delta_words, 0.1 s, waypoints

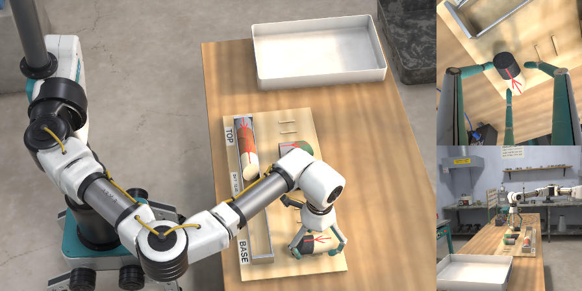R 163 1387 693, 0 100 0, 82 0 58, 80, tips 0 -47 200, 40 23 200, -40 23 200. Camera 2228, -5 80 59, 100 6 0

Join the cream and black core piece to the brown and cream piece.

R left 1 up 1 near 1 cw 1 close 8t500505500i496498500m505498500
